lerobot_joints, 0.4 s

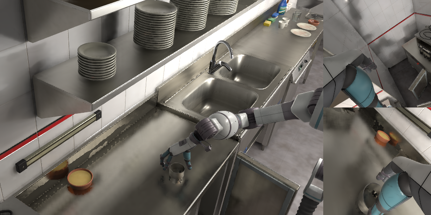R joints -13 40 43 118 27 -82 43, 386 -716 51, 0 0 -100, 58 -82 0, 106, tips 21 -6 153, 29 118 157, 6 122 154. L joints 153 -21 11 11 -7 -110 20, 681 -130 929, 0 0 -100, -100 0 0, 119, tips 21 14 152, 30 -130 154, 6 -130 154. Torso joints 524. Camera 1590 -178 1262, -73 -40 -55, -53 84 9
{"right_j1.pos": -13.5, "right_j2.pos": 40.3, "right_j3.pos": 42.9, "right_j4.pos": 118.4, "right_j5.pos": 27.0, "right_j6.pos": -82.3, "right_j7.pos": 42.9, "right_grip.pos": 89, "right_thumb_x.pos": 21.0, "right_thumb_y.pos": -6.5, "right_thumb_z.pos": 153.5, "right_index_x.pos": 29.5, "right_index_y.pos": 117.6, "right_index_z.pos": 156.9, "right_middle_x.pos": 5.9, "right_middle_y.pos": 121.6, "right_middle_z.pos": 154.4, "left_j1.pos": 153.5, "left_j2.pos": -21.3, "left_j3.pos": 10.6, "left_j4.pos": 10.8, "left_j5.pos": -7.2, "left_j6.pos": -110.1, "left_j7.pos": 20.4, "left_grip.pos": 100, "left_thumb_x.pos": 21.5, "left_thumb_y.pos": 13.7, "left_thumb_z.pos": 151.9, "left_index_x.pos": 29.9, "left_index_y.pos": -129.6, "left_index_z.pos": 153.6, "left_middle_x.pos": 5.8, "left_middle_y.pos": -130.1, "left_middle_z.pos": 154.5, "t1.pos": 523.7}

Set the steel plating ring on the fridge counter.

{"right_j1.pos": -13.9, "right_j2.pos": 38.9, "right_j3.pos": 41.6, "right_j4.pos": 117.4, "right_j5.pos": 25.6, "right_j6.pos": -79.8, "right_j7.pos": 43.0, "right_grip.pos": 87, "right_thumb_x.pos": 21.3, "right_thumb_y.pos": -3.9, "right_thumb_z.pos": 153.1, "right_index_x.pos": 29.5, "right_index_y.pos": 119.2, "right_index_z.pos": 154.9, "right_middle_x.pos": 5.8, "right_middle_y.pos": 118.3, "right_middle_z.pos": 154.4, "left_j1.pos": 154.0, "left_j2.pos": -21.2, "left_j3.pos": 10.6, "left_j4.pos": 9.7, "left_j5.pos": -7.0, "left_j6.pos": -109.5, "left_j7.pos": 20.5, "left_grip.pos": 100, "left_thumb_x.pos": 21.5, "left_thumb_y.pos": 13.7, "left_thumb_z.pos": 151.9, "left_index_x.pos": 29.9, "left_index_y.pos": -129.6, "left_index_z.pos": 153.6, "left_middle_x.pos": 5.8, "left_middle_y.pos": -130.1, "left_middle_z.pos": 154.5, "t1.pos": 523.4}
